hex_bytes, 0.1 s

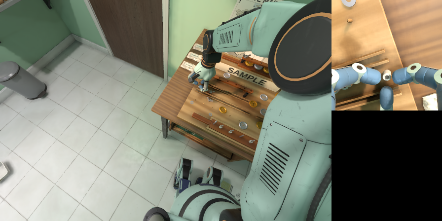R 173 575 400, 0 100 -1, -19 1 98, 18, tips 0 -17 133, 15 8 133, -15 8 133. Base. Camera 615, 0 91 41, 100 0 0

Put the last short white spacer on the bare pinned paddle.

802801819800800800F3C800800800800800800800800800800800800
